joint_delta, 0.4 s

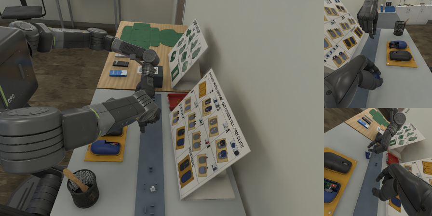R joints 112 23 -121 87 132 -34 -38, 512 -5 903, 0 1 -100, 21 98 1, 11, tips 15 28 124, 15 65 125, 6 44 75, -10 40 66, -21 39 60. L joints 71 48 -72 78 121 -77 -33, 459 193 858, -51 -20 -84, -41 91 3, 2, tips 14 -34 125, 16 -59 125, 7 -43 74, -10 -40 66, -21 -39 59. Torso joints 250. Base. Camera 525 -576 1493, 6 76 -65, 100 -2 7

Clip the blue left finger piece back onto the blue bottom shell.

R500500500499500500499501t499500500i499500500m499500500r500500500l501500499 L492497501491501501491500t500500500i500500500m500500500r500500500l500500500 B500500500
